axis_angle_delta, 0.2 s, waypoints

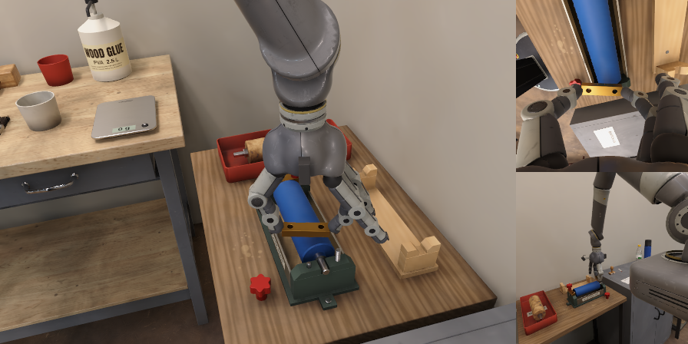R 570 -51 135, 2 -1 -100, 93 -37 2, 68, tips 0 -47 176, 30 99 175, 0 44 178, -30 108 171. Base. Camera 389 -478 564, 21 79 -58, 95 -30 -7

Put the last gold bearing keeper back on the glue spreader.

position: 1.4 -2.8 -0.3; rotation: 0.00 0.00 1.00 14.5; gripper: 5.3; thumb: 0.0 1.5 -0.2; index: 0.0 0.0 0.0; middle: 0.0 -2.2 -0.4; ring: 0.0 0.1 -0.1
base: 0.0 0.0 0.0
